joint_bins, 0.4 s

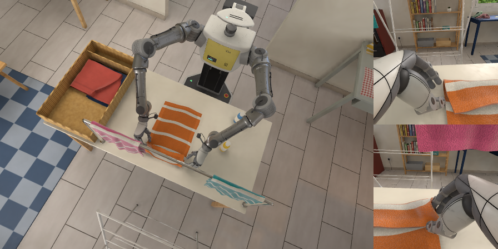R joints 103 49 -127 75 -133 8 -52, 816 -202 838, 26 50 -82, 95 -28 13, 24, tips 15 30 135, 25 71 136, 7 71 135, -11 71 131. L joints 101 40 -118 73 -126 18 -59, 820 78 840, 25 -51 -82, -96 -26 -13, 26, tips 15 -30 134, 25 -72 135, 7 -72 135, -11 -73 132. Torso joints 589. Base. Camera 1121 46 2218, -35 -5 -93, -39 92 10

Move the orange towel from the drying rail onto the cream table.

101 152 179 147 100 170 137 105 127 124 128 128 132 128 128 132 129 128 132 128 129 131 131 133 131 141 136 106 127 132 128 128 124 128 128 124 128 128 124 128 128 128 128 128
